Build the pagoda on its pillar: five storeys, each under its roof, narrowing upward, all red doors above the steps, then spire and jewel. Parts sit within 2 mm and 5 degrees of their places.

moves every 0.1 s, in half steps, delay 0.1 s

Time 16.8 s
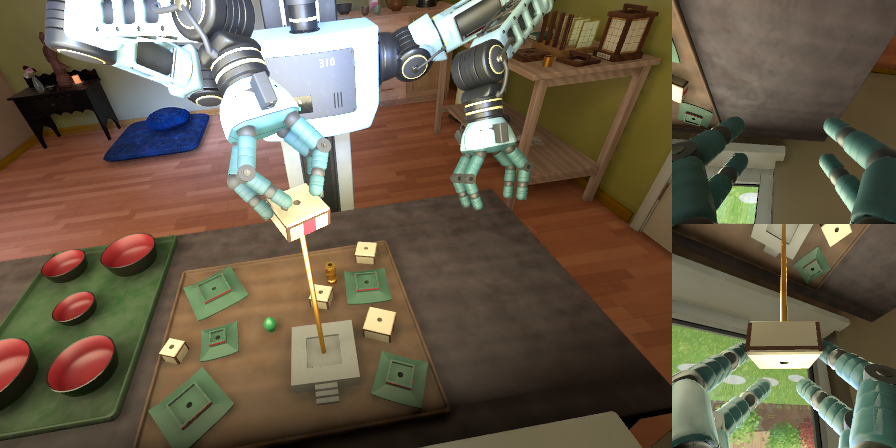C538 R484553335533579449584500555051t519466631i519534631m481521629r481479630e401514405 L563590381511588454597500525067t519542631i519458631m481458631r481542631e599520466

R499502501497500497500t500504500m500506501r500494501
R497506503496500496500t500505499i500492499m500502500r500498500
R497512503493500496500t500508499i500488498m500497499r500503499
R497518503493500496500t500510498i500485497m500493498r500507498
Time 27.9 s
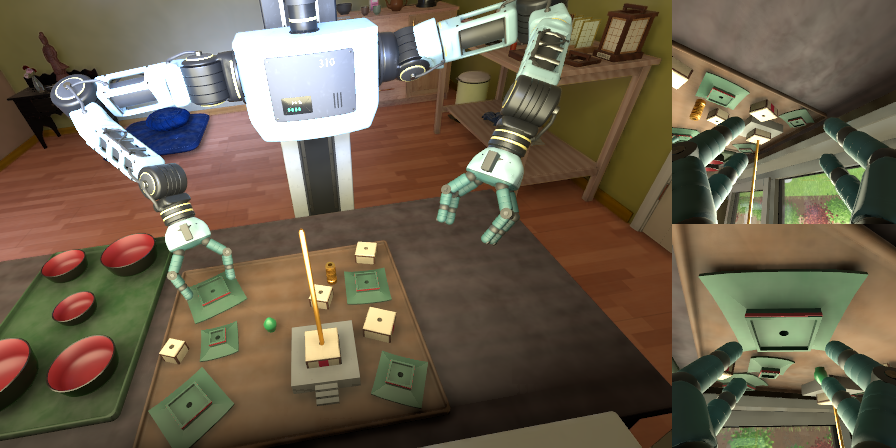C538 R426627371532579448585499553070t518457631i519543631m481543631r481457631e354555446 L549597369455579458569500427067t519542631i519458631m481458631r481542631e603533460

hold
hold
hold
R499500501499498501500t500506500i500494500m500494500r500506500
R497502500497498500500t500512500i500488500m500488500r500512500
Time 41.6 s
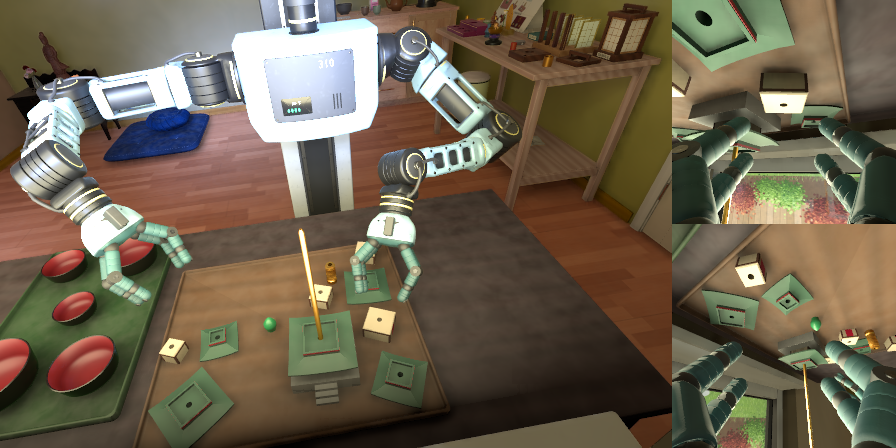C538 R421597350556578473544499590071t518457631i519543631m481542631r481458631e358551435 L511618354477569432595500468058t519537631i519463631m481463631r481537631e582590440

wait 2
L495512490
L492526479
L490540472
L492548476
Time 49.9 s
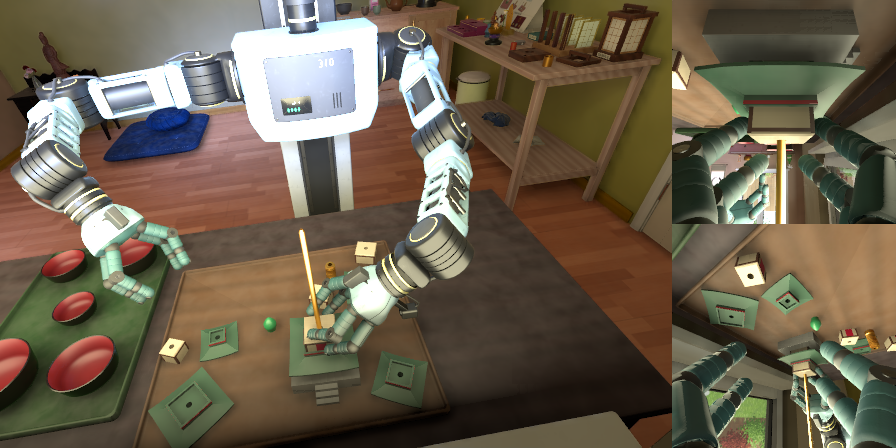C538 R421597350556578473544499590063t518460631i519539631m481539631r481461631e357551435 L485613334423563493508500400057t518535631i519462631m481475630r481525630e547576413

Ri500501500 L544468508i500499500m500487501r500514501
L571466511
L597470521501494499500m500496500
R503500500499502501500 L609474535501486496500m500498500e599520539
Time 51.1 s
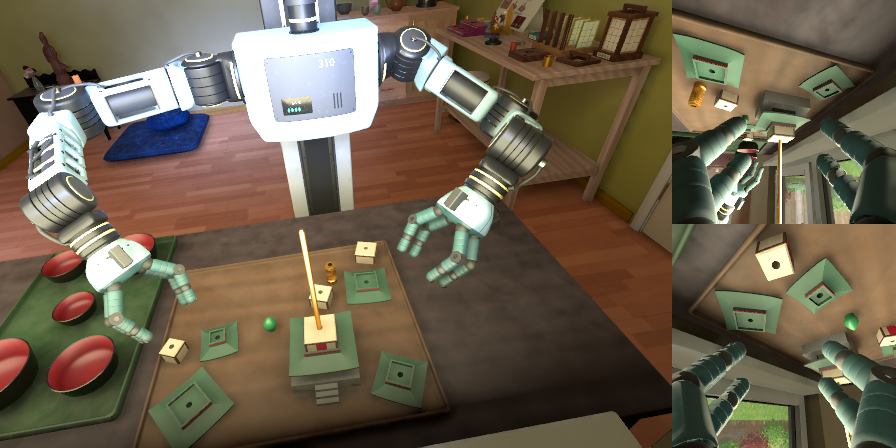C538 R425608333551579466557499582065t518460631i519540631m481540631r481460631e365553421 L532600357441573467548500413062t518539631i519460631m481461631r481538631e592580444

R522550417497522500500e554512432 L591480569508464491500
R518544430497520500500 L579482562508468491500
R513534447499516501500 L560486547508476494500
R510524463499512501500 L543490533506482497500
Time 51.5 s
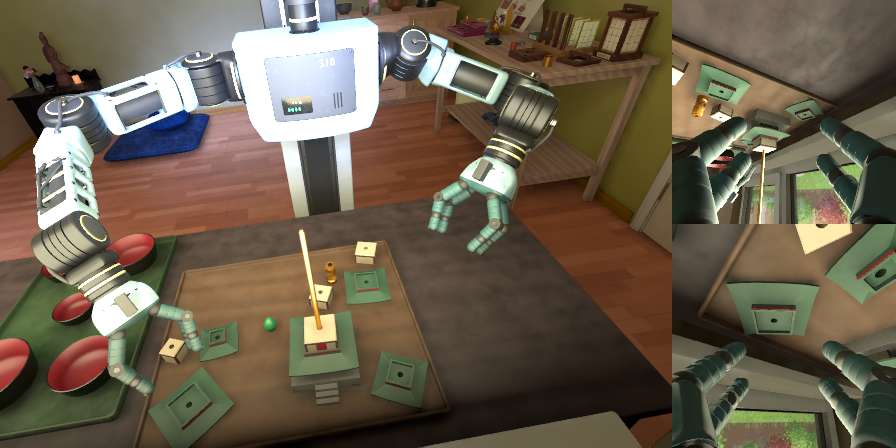C538 R428616320547579460566499575065t518460631i519540631m481540631r481460631e373555411 L547597367452578459565500424062t518539631i519460631m481461631r481538631e602572459

R505514480 L524494519503490497500
hold
hold
L501500501
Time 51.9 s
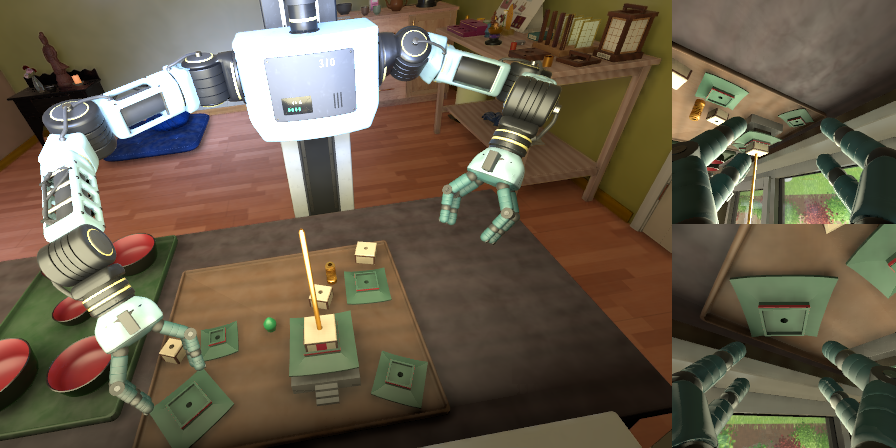C538 R429618317545579458568500573065t518460631i519540631m481540631r481460631e375556409 L550597369455579458568500427062t518539631i519460631m481461631r481538631e603570462

L501500501
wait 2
R510512492
R519526485
R525542482
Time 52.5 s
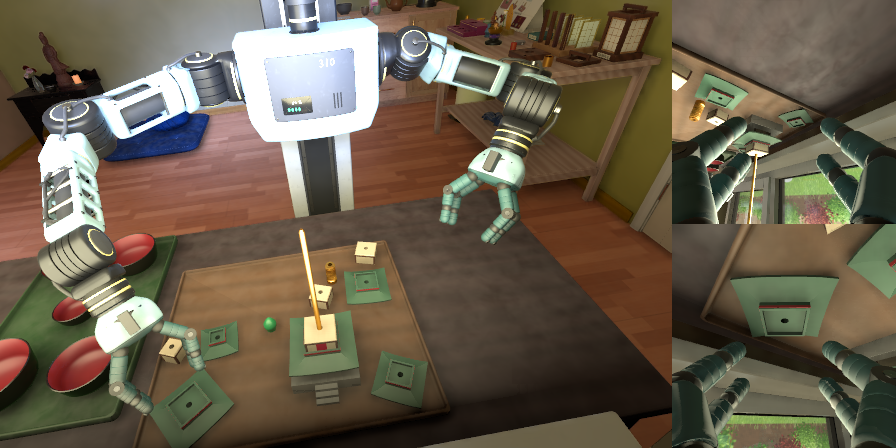C538 R430619316545579458568500573065t518460631i519540631m481540631r481460631e377557407 L550597369455579458568500427062t518539631i519460631m481461631r481538631e603570462

R522548485
R514546491
R506536497
R500522500
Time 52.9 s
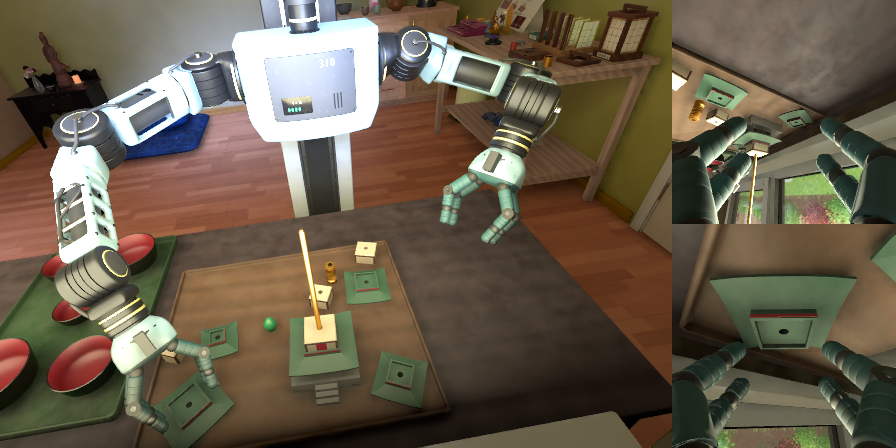C538 R433627313545579458568500574065t518460631i519540631m481540631r481460631e381561404 L550597369455579458568500427062t518539631i519460631m481461631r481538631e603570462

hold
R500502503
hold
hold
R500500503t500506500i500494500m500494500r500506500
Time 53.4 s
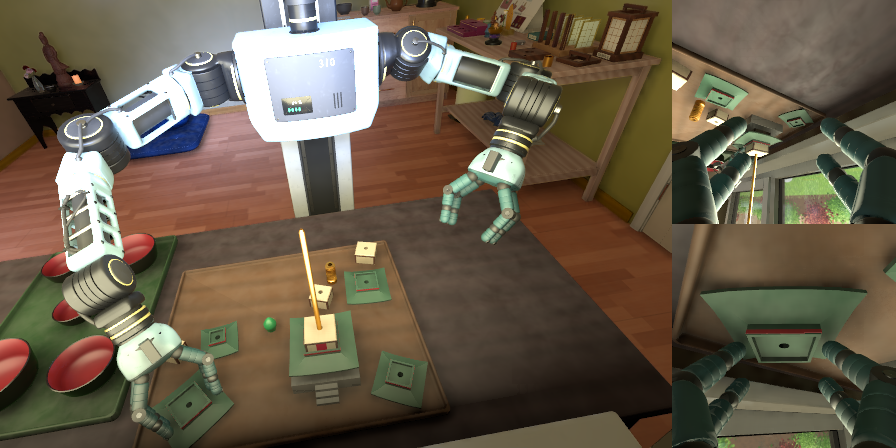C538 R433629313545579458568500573065t518460631i519540631m481540631r481460631e382562404 L550597369455579458568500427062t518539631i519460631m481461631r481538631e603570462

R499500504t500512500i500488500m500488500r500512500
Ri500488500r500512500
Rt500503499i500494499m500494499r500506499
Rt500506498i500489498m500490498r500510498
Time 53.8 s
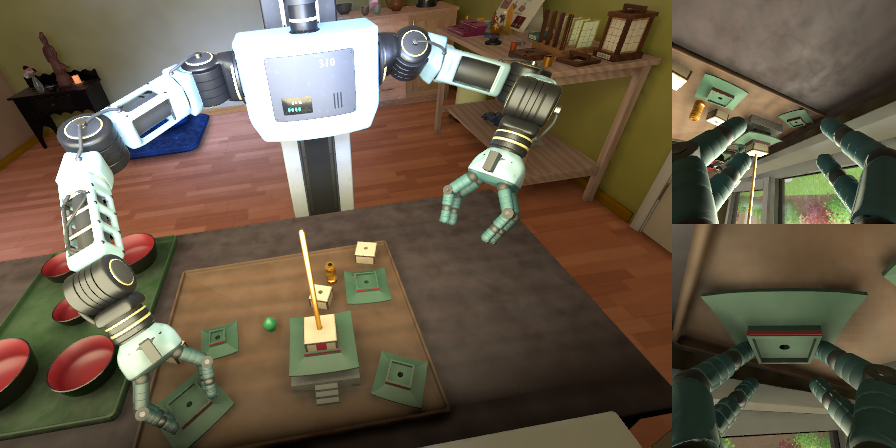C538 R433629313545579458568500573048t518468631i519533631m481530631r481470631e381562404 L550597369455579458568500427062t518539631i519460631m481461631r481538631e603570462

Rt500510497i500483496m500485496r500514496
R499482501t500511498m500486497r500513497
R501462501500498500500t500513498i500481496m500489498r500511498e496480502
R504432504500496500500e493470499
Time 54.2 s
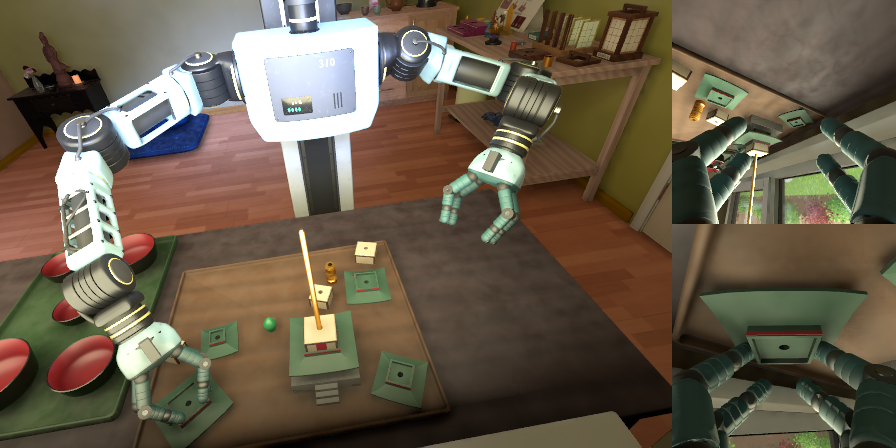C538 R433627313545579458568500574046t518470630i519532631m481516628r481483628e381561405 L550597369455579458568500427062t518539631i519460631m481461631r481538631e603570462

R513410506500492500500t500511498i500482496m500498500r500502500e493464499
R525390512500486500500t500509498i500485497m500503501r500497501e494458500
R535380515500478500500t500506499i500488498m500507502r500493502e500458497
R542374519500474500500t500505500i500491499m500509503r500491503e507460493
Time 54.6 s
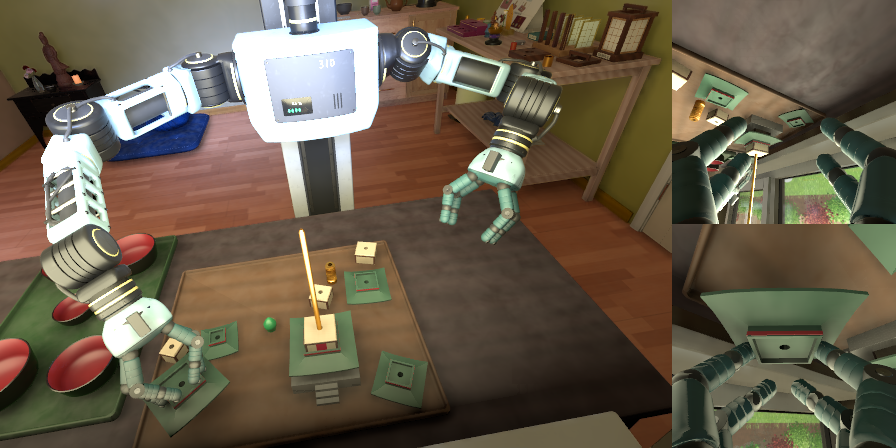C538 R437610315548579461562500578046t518469631i519532631m481516628r481483628e379553405 L550597369455579458568500427062t518539631i519460631m481461631r481538631e603570462

R548376522500470500500t500504500i500492499m500508502r500492502e515462487
R552374523500468500500t500505500m500504501r500496501e521462486
R553376522501468499500t500507499i500489499m500500499r500500499e529462483
R552376523500468500500t500508499i500487498m500496499r500504499e534460480
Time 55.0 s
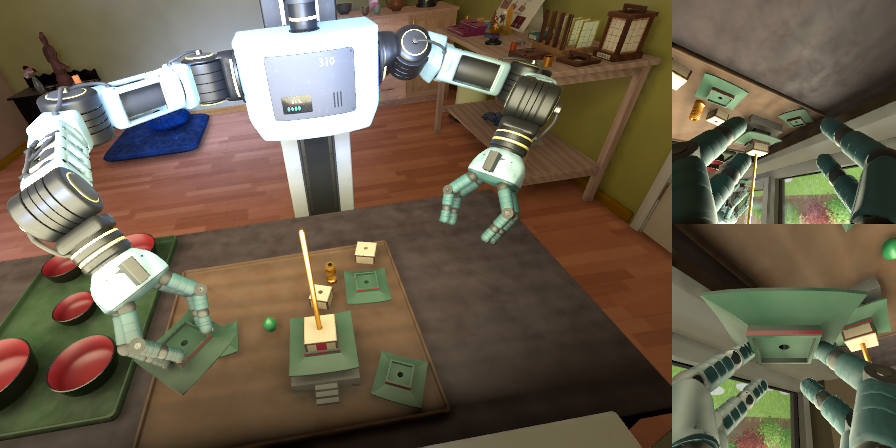C538 R445589318554579471547500588047t518469631i519532631m481523630r481477630e381547404 L550597369455579458568500427062t518539631i519460631m481461631r481538631e603570462

R553376522500468500500t500509499i500486498
R552378523500468500500t500509498
R553380524501468499500t500508499i500487498m500499500r500501500
R562386527500466500500t500507499i500489498m500501500r500499500
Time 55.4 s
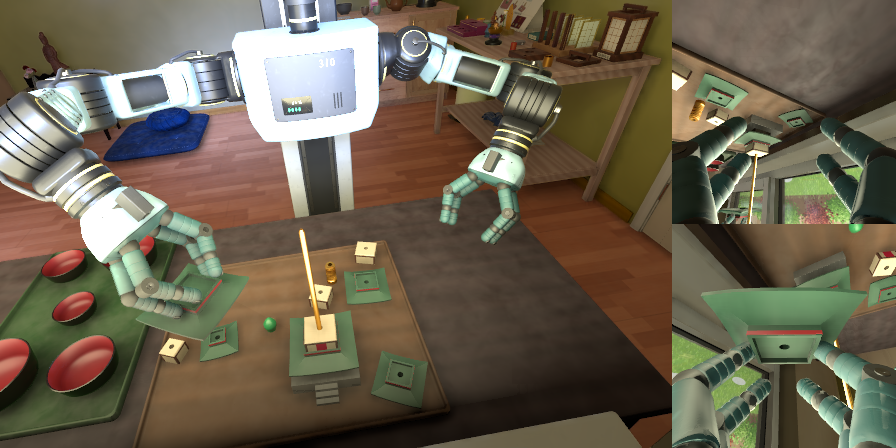C538 R454568322559579482530500595046t518470631i519532631m481519629r481480629e389540400 L550597369455579458568500427062t518539631i519460631m481461631r481538631e603570462

R575396531500464500500t500505499i500490498m500503500r500497500e580454475
R594424537500462500500i500491499m500504501r500496501e583464478
R607452543500462500500t500504499i500492499m500504501r500496501e583476481
R608480545499466499500t500506499i500490498m500501500r500499500e574488481
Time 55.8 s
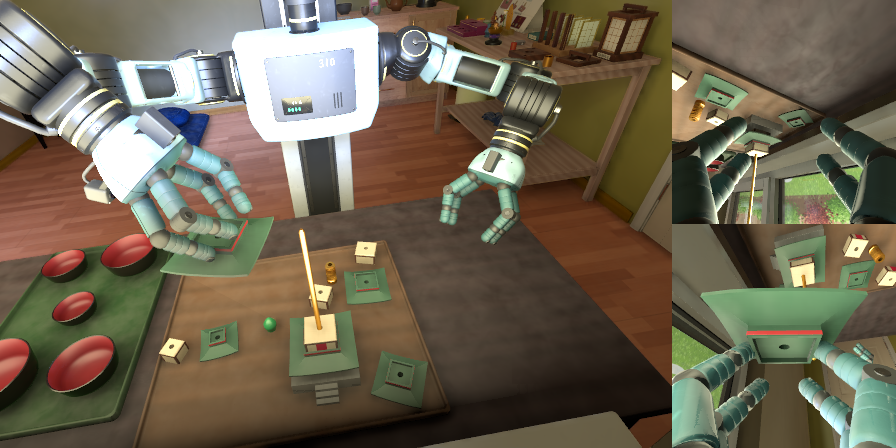C538 R470553328561579495508500600047t518469631i519532631m481522630r481477630e402533396 L550597369455579458568500427062t518539631i519460631m481461631r481538631e603570462

R600498542499472499500t500508498i500487497m500497499r500503499e563500484
R578504533501478499500t500509499i500485497m500495499r500506499e553500492
R553506524501484499500t500510498i500485497m500494499r500506499
R528504514t500509498m500497499r500503499
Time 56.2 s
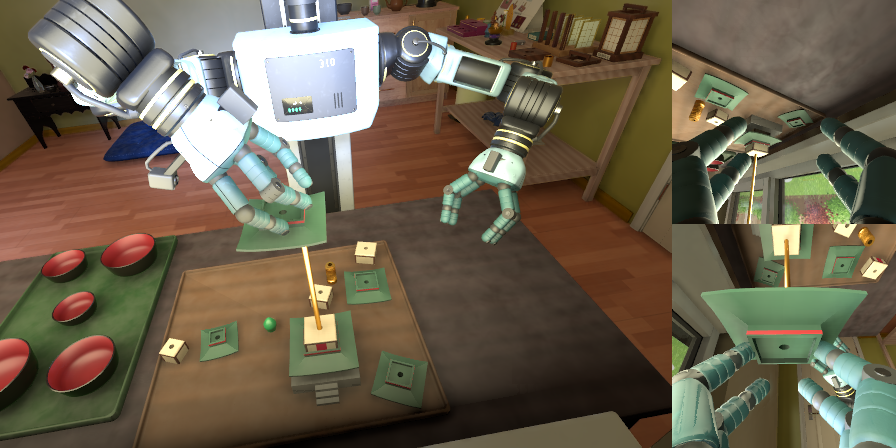C538 R485553334561579505493500600046t518469631i519532631m481519629r481481629e412532394 L550597369455579458568500427062t518539631i519460631m481461631r481538631e603570462

R512502508t500508499i500487498m500499500r500499500
Rt500506499i500489498m500503501r500497501
Rt500505499i500491498m500505501r500495501
Rm500505501r500495501
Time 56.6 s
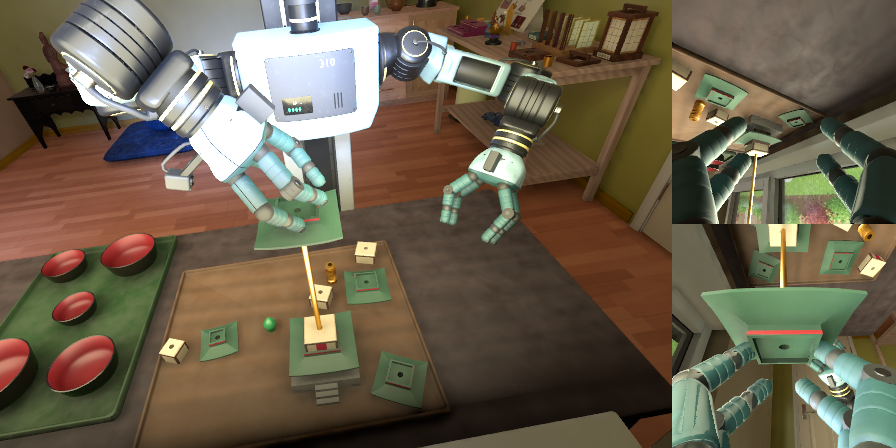C538 R487553335561579506491500600047t518469631i519532631m481520629r481480629e413532394 L550597369455579458568500427062t518539631i519460631m481461631r481538631e603570462

Ri500491499
Rt500507499i500488498m500499500r500501500
R494498503t500509499i500485497m500495499r500505499
Rt500510498i500483496m500493498r500507498
R494498503i500484497m500495499
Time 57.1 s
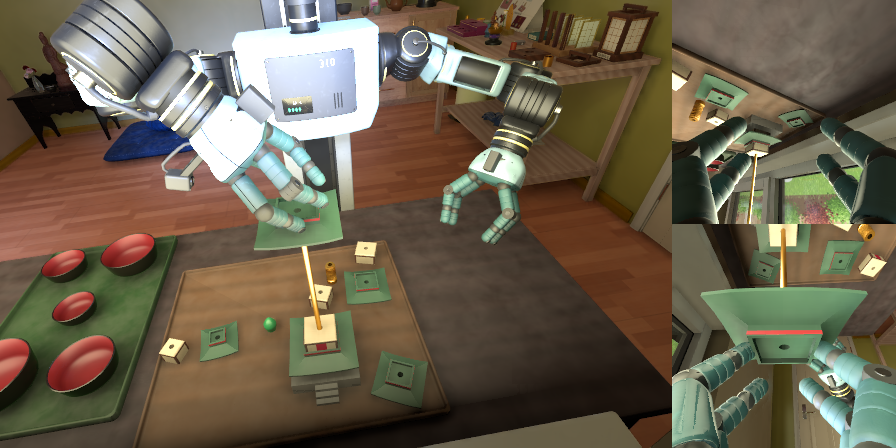C538 R486553335561579506491500600046t518469631i519532631m481520629r481480629e413532394 L550597369455579458568500427062t518539631i519460631m481461631r481538631e603570462

Rt500508499i500486498m500499500r500501500
Rt500507499i500488498m500503501r500497501
Rt500505499i500490498m500505501r500495501
Ri500491498m500506501r500494501
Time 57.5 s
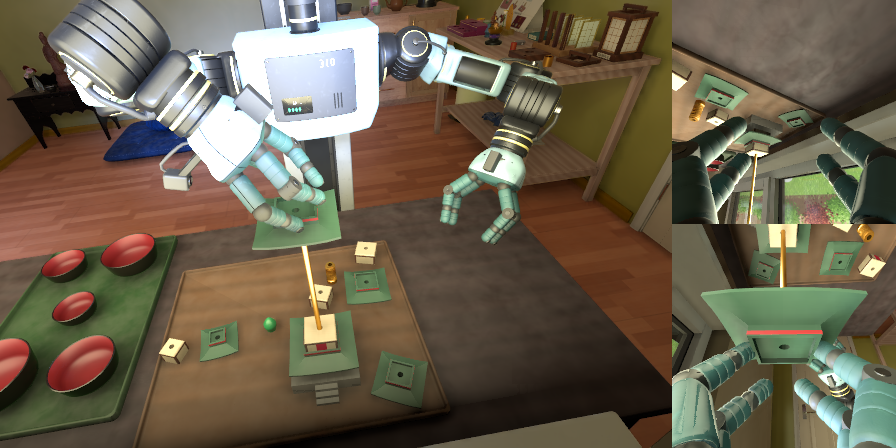C538 R486553335561579506491500600047t518469631i519532631m481519629r481481629e412532394 L550597369455579458568500427062t518539631i519460631m481461631r481538631e603570462

R497504503499500501500t500504500i500492499m500506501r500495501
R500510503t500507499i500489498m500501500r500499500
R501518501497498503500t500509499i500485497m500495499r500505499
R501522501t500511498i500483496m500492498r500508498
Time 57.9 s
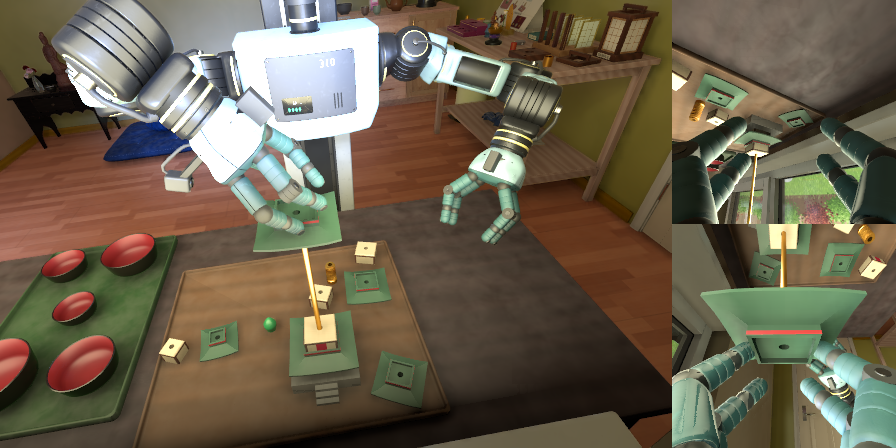C538 R486555335561579505491500600047t518469631i519532631m481522630r481478629e412533393 L550597369455579458568500427062t518539631i519460631m481461631r481538631e603570462

R500526503
R497530503500500500500t500509498i500485497m500498499r500502499
R497538503t500508499i500487498m500502501r500497501
R496552502t500506500i500490499m500506502r500494502
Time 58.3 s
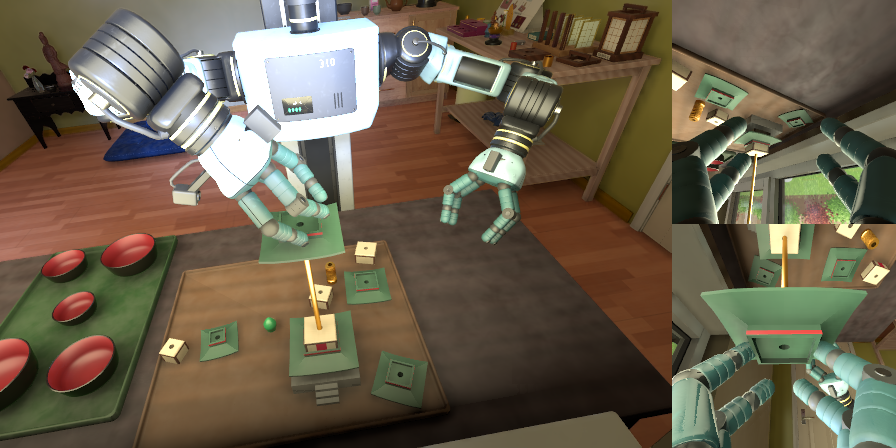C538 R487560335560580505491501600046t518469631i519532631m481517628r481483628e411536393 L550597369455579458568500427062t518539631i519460631m481461631r481538631e603570462

R497566503t500505500i500491499m500507502r500493502
R497580503t500504499i500492499e486532495
R497588503m500504501r500496501
R497592503t500505499m500501500r500499500
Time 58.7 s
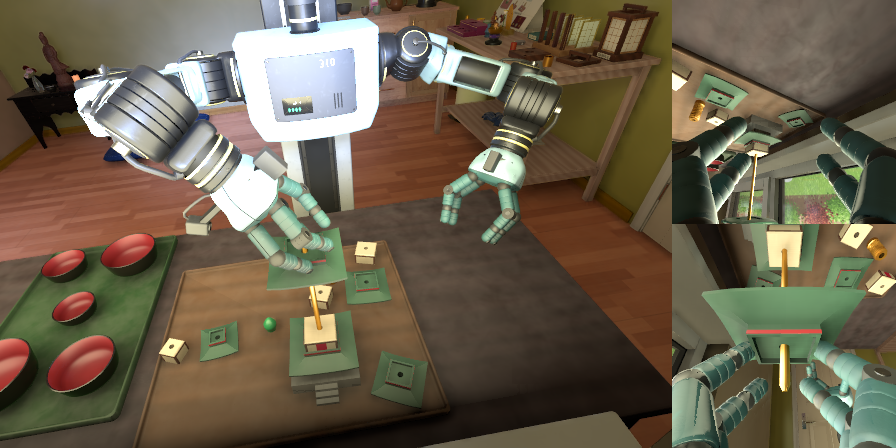C538 R487573335560580505490500600047t518469631i519532631m481523630r481477630e408541392 L550597369455579458568500427062t518539631i519460631m481461631r481538631e603570462

R497594503t500508499i500488498m500497499r500503499
R497594500t500510498i500485497m500493498r500507498
R499592501i500484496r500507498
R497590500i500485497m500496499r500504499e501536499
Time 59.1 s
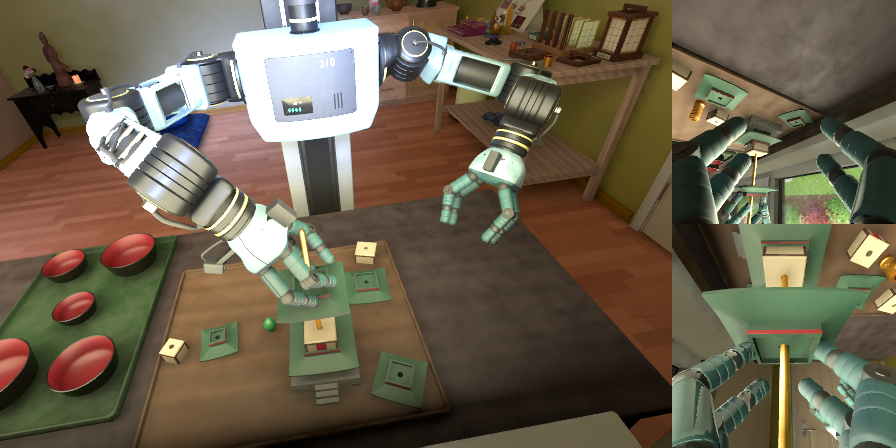C538 R487590335560580506490500600046t518470631i519532631m481519629r481481629e406549392 L550597369455579458568500427062t518539631i519460631m481461631r481538631e603570462

R497582503t500507499i500486497m500501500r500499500
R497570503t500506499i500489498m500503501r500496501
R497554503t500505499i500490498m500505501r500495501
R499538501i500491498m500505501r500495501
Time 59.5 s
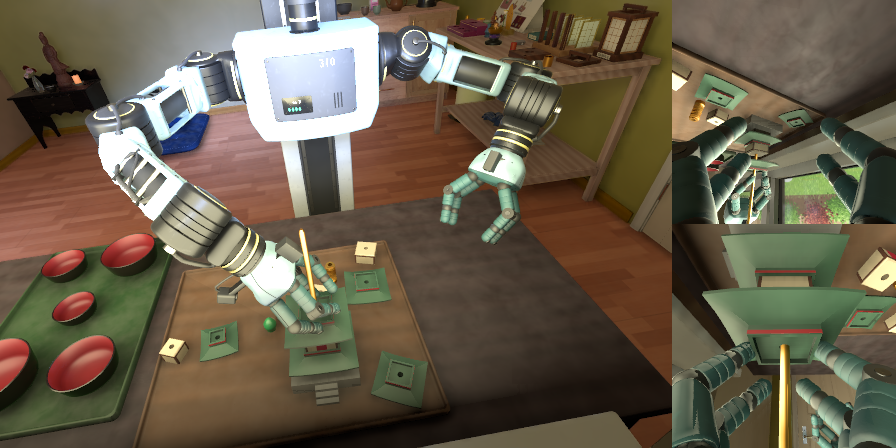C538 R487603335560580506490500600047t518469631i519532631m481520629r481479629e406554392 L550597369455579458568500427062t518539631i519460631m481461631r481538631e603570462

R499526501m500503501r500498501
R499520501t500507499i500487498m500498500r500502500
R497514503t500509499i500484497m500494499r500506499
Rt500510498
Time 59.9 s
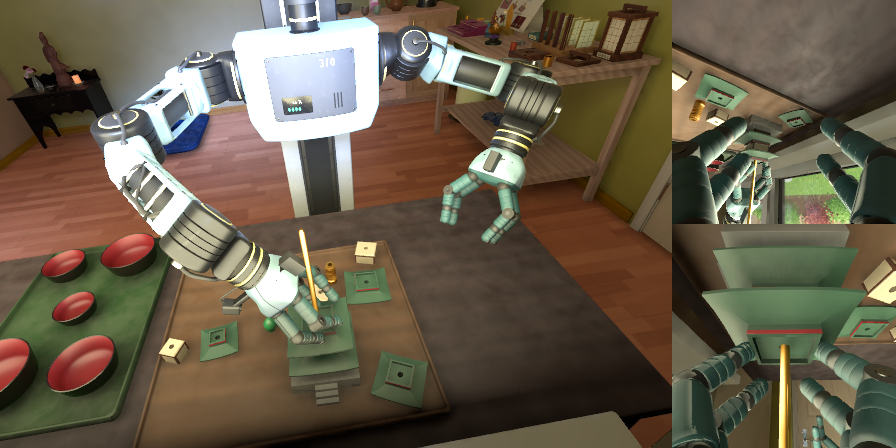C538 R487607335560580505491500600046t518469631i519532631m481520630r481479629e406557392 L550597369455579458568500427062t518539631i519460631m481461631r481538631e603570462

Rt500509499
Rt500508499i500487498m500501500r500499500
Rt500506499i500489498m500504501r500496501
Rt500505499i500491498m500506501r500494501
R499500501t500502500i500496500m500502501r500498501 Lt500498500i500502500m500503500r500497500
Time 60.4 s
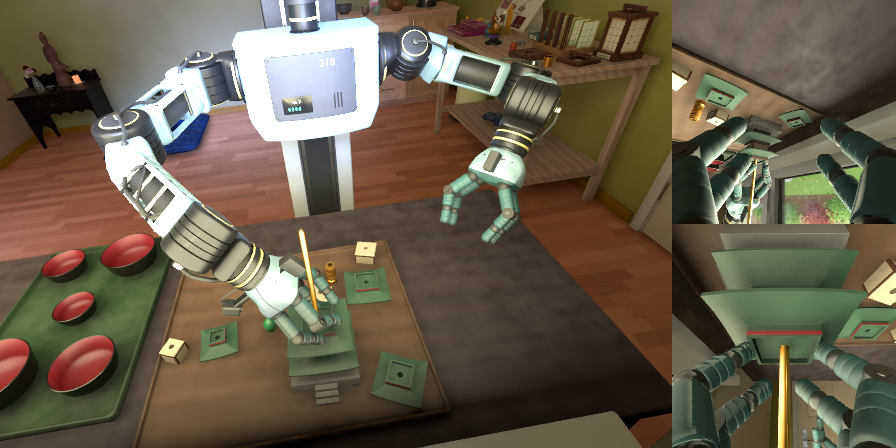C538 R487608335560580505491500600047t518469631i519532631m481519629r481480629e406557392 L550597369455579458568500427062t518539631i519460631m481461631r481538631e603570462

Rt500501500i500499500m500497499r500503499 Lt500494499i500508499m500509499r500491499
R497498500t500498500i500502500m500498499r500502499 L493500505500502500500t500498500i500502500m500503500r500497500
Rt500496500i500504500m500501500r500499500 L486504509500508500500i500501500m500499500r500501500
R494492500t500490500i500510500m500516501r500484501 L474510517501516501500
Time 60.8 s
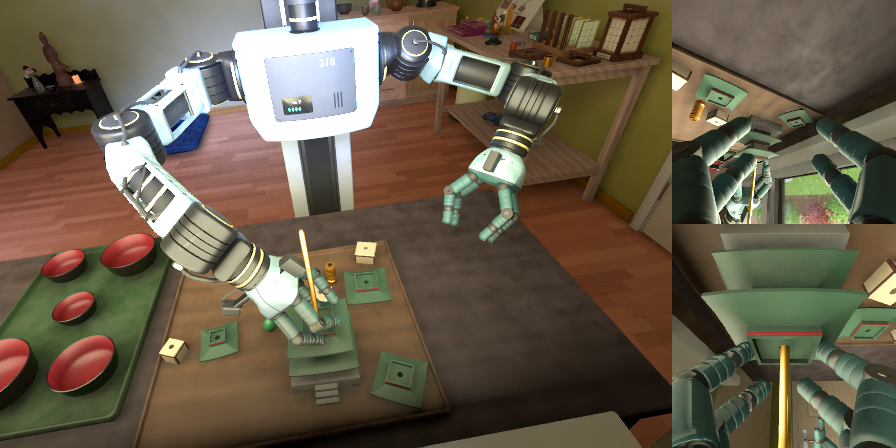C538 R486608335560580505491500600050t518468631i519534631m481519629r481481629e406557392 L550597369455579458568500427055t518535631i519464631m481466631r481534631e603570462

R487480502i500511500m500518502r500482502 L461518524500524500500m500498500
R466470502t500496500i500505500m500516501r500484501 L449524532500532500500
R436466499i500499500m500510501e464484507 L439528537500538500500
R407468499501504499500m500505500r500495500e440484518 L434530540500542500500
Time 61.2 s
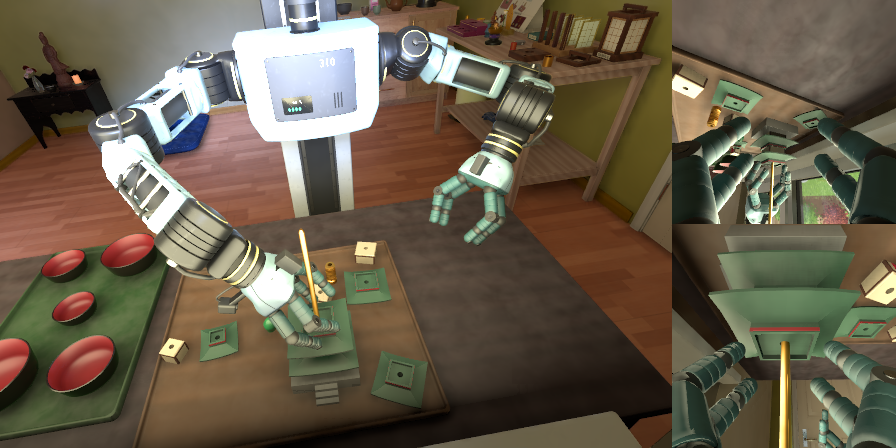C538 R483604334560580505491501600067t518459631i519542631m481536631r481464631e403555393 L543600374449579465556500417056t518536631i519464631m481464631r481536631e602572461

R386474507501512499500i500498500m500503500e415484531 L431530543500544500500
R375482518501520499500 L431532543500544500500
R373486530500528500500 L433532544500544500500
R373486538500532500500 L433532544500544500500
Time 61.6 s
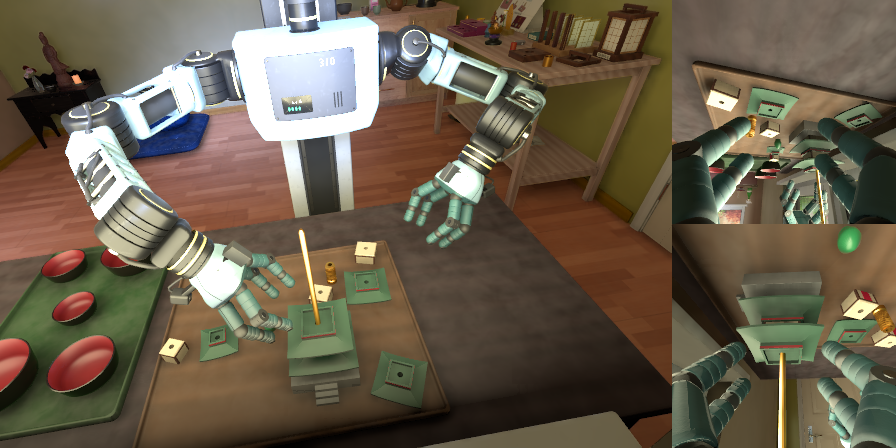C538 R464600335561579500499500600064t518460631i519540631m481539631r481461631e385553401 L531606381442579480533500406057t518536631i519464631m481464631r481537631e599577457

R376488544501536499500 L433532544500544500500
R376490547501538499500 L434532543500544500500
R376492550501540499500e413490602 L435532541500544500500e482522475
R382492549501540499500 L437530540500542500500e470526465
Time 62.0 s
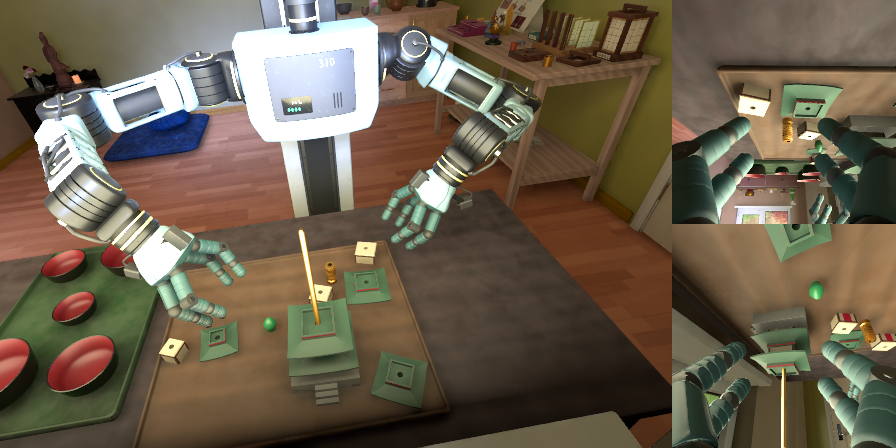C538 R442598342560579487521501598064t518460631i519540631m481540631r481461631e367552417 L519612389439579496507500400057t518536631i519464631m481464631r481537631e595582453

R392492545501536499500 L445528536500538500500
R411494538503530500500 L455522529500530500500
R435494527501522501500 L468518523500522500500
R458496519501514501500 L481510515500514500500
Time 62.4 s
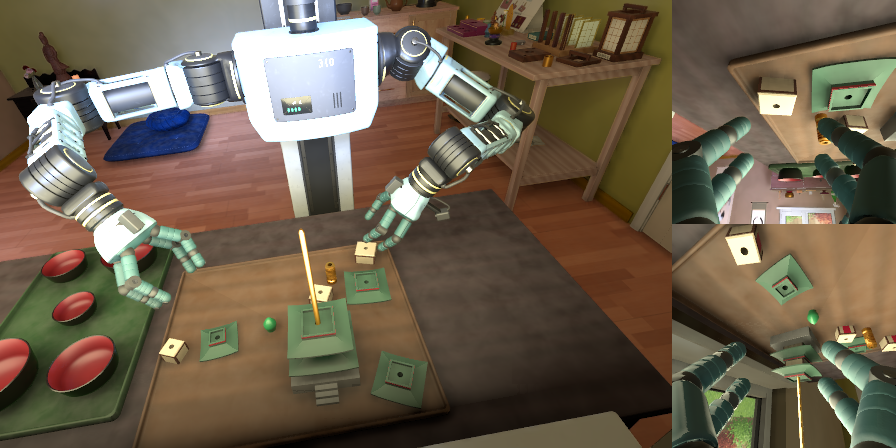C538 R424597349556579475541500591064t518460631i519540631m481540631r481461631e358551433 L510617395439579509485500401057t518536631i519464631m481464631r481537631e591586448

R481498509500508500500
R493498505
hold
hold
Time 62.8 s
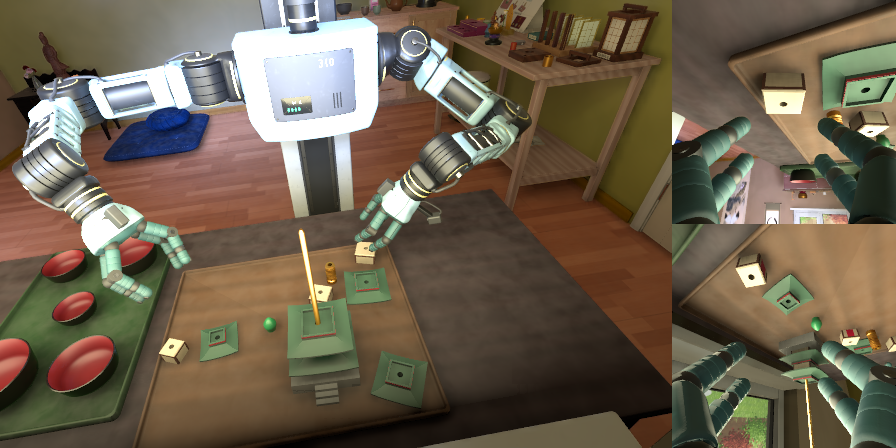C538 R420597350555579472545500589064t518460631i519540631m481540631r481461631e357551435 L508618396440579512481500402057t518536631i519464631m481464631r481537631e590587447

hold
hold
R503498503
R504498501
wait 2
L499500501
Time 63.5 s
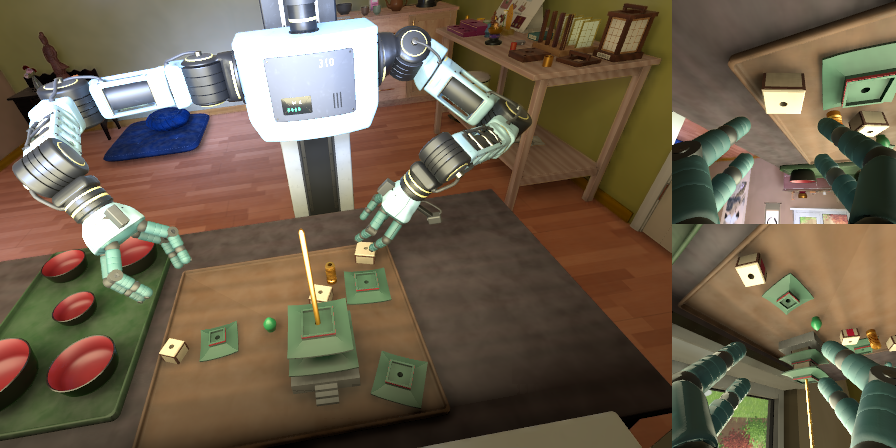C538 R421597350555579472545500589064t518460631i519540631m481540631r481461631e357551435 L508618396440579512481500402057t518536631i519464631m481464631r481537631e590587447

hold
hold
L487512505
L478526507
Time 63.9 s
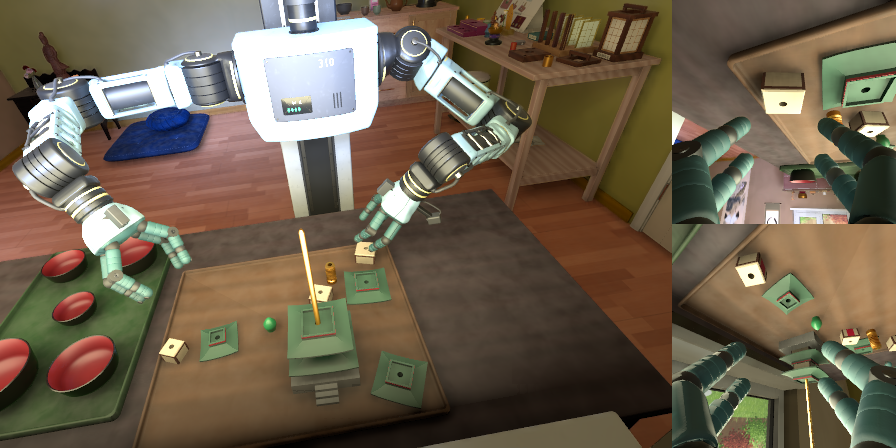C538 R421597350555579472545500589064t518460631i519540631m481540631r481461631e357551435 L508618396440579512481500402057t518536631i519464631m481464631r481537631e590587447

L471542508
L475548507499500501500
L485546505
L493538505
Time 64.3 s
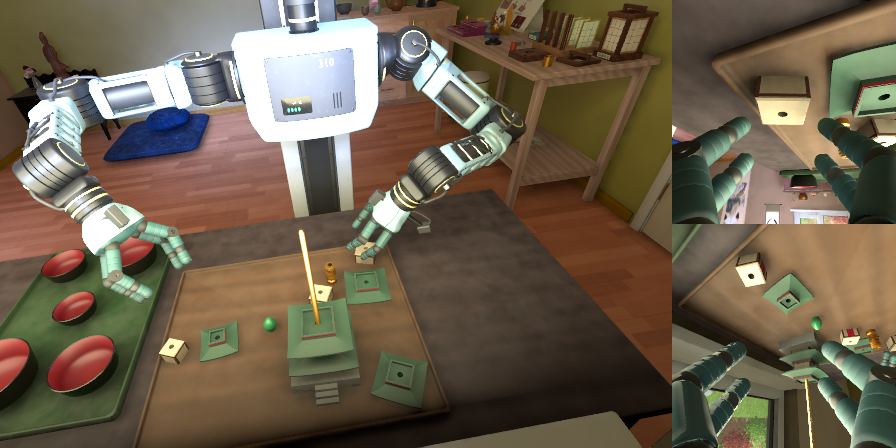C538 R421597350555579472545500589064t518460631i519540631m481540631r481461631e357551435 L503626397439578512481500402057t518536631i519464631m481464631r481537631e587591447

L500524503
hold
hold
hold
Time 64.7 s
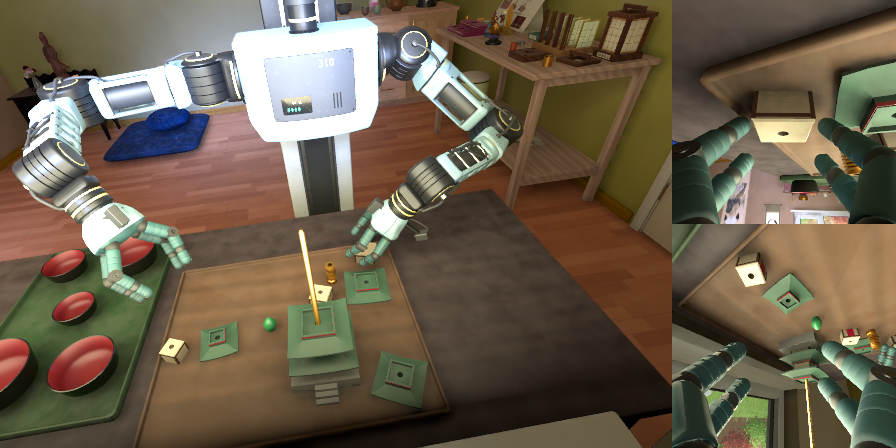C538 R421597350555579472545500589064t518460631i519540631m481540631r481461631e357551435 L503629397439578512481500402057t518536631i519464631m481464631r481537631e587592448

hold
L501500501t500488500i500512500m500512500r500488500
L503500503500502497500
Lt500498500i500502500m500502500r500498500
L501500501t500496499i500507498m500507499r500493499
Lt500492497i500514496m500512497r500488497
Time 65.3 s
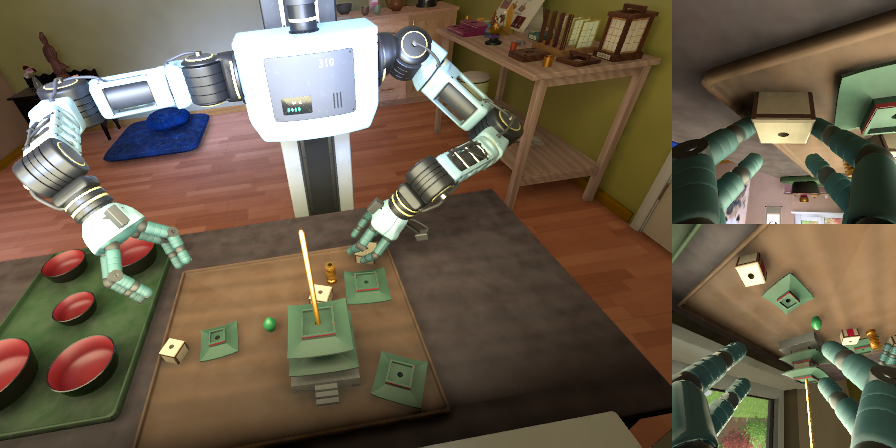C538 R421597350555579472545500589064t518460631i519540631m481540631r481461631e357551435 L503629397440579512480500402043t518529631i519470632m481472631r481529631e587591448

L501498501t500487497i500519495m500518496r500482496
L501482501m500514496
L501464501t500488497i500519495m500509497r500491497
L497436494500494500500r500496499
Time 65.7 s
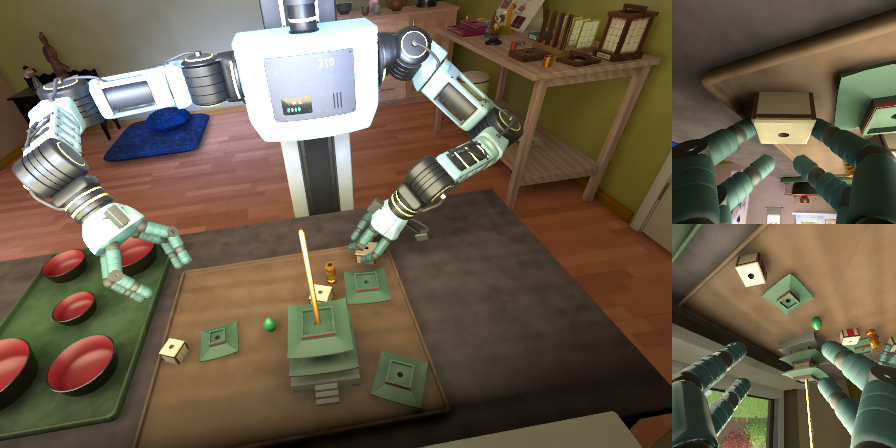C538 R421597350555579472545500589064t518460631i519540631m481540631r481461631e357551435 L503628397440579512480500402038t518527631i519472631m481487627r481513627e587591447

L495414485500488500500t500489498i500518496m500501500r500499500
L487398467500478500500t500490498i500517496m500498501r500502501
L482390451499468501500t500491498i500516496m500497501r500503501
L477390439500460503500i500514497m500496502r500504502
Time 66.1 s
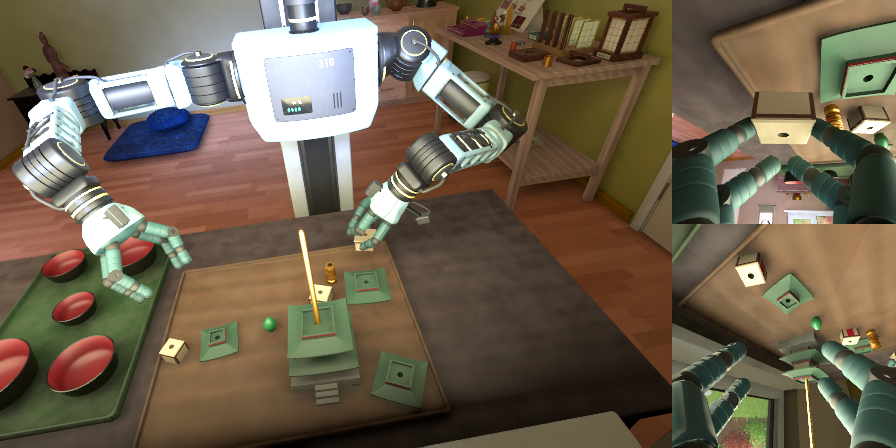C538 R421597350555579472545500589064t518460631i519540631m481540631r481461631e357551435 L502613393440579507489500401038t518527631i519472631m481489627r481512627e586587442

L476392432500454503500t500492498i500513497m500496501r500504501
L476394429500454500500t500492499m500497501
L474394428500452500500
L474394428499452501500i500514497
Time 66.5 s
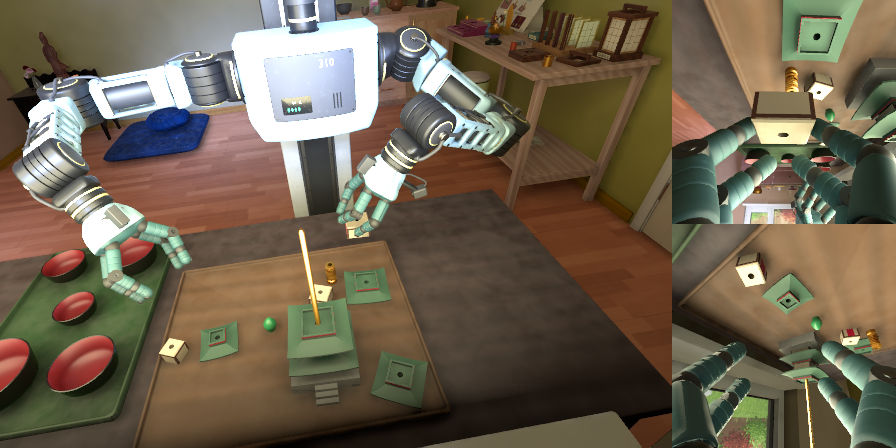C538 R421597350555579472545500589064t518460631i519540631m481540631r481461631e357551435 L497595381440579491515500401039t518527631i519472631m481485628r481515628e581581431

L474396428499452501500t500491498i500515497m500501500r500499500
L476396429499452501500
L476396429497452500500t500492498i500514497m500501500
L477396430497452500500i500513497m500499500r500501500
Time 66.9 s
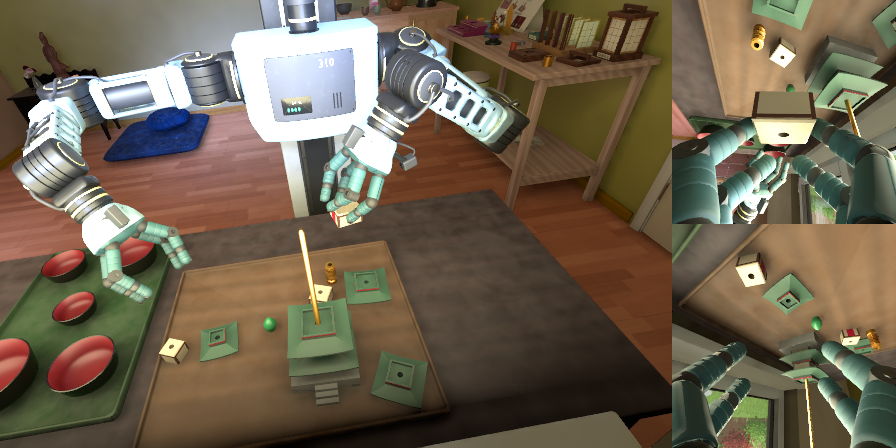C538 R421597350555579472545500589064t518460631i519540631m481540631r481461631e357551435 L493577367445579475542501409039t518527631i519472631m481486628r481515628e573572420

L477396430497452500500t500493498i500512497m500498500
L477404430499452501500m500497501r500502501
L477414430499452501500
L478434432497452500500t500491498i500515496m500502499r500498499
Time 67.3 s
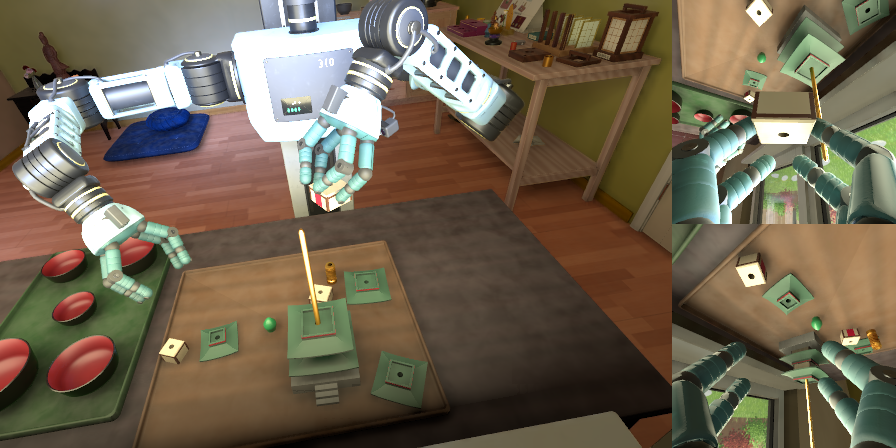C538 R421597350555579472545500589064t518460631i519540631m481540631r481461631e357551435 L489559354454579460566500425039t518527631i519472631m481484629r481516629e563559412

L480454433497452500500t500490498i500516496m500504499r500496499
L483478436497450500500
L483494438497452500500
L483504444497456500500t500491498i500515496m500501500r500500499
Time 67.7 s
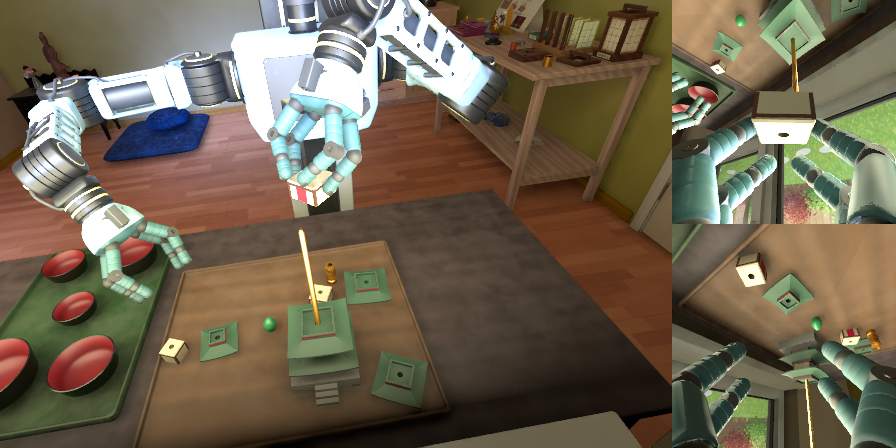C538 R421597350555579472545500589064t518460631i519540631m481540631r481461631e357551435 L485552342468579449585500447038t518527631i519472631m481487628r481513628e552550409

L486508450497460500500i500514496m500498500r500502500
L491508462497468500500t500492499i500513497m500497501r500503501
L495506473497478500500r500503501
L499504486499488499500
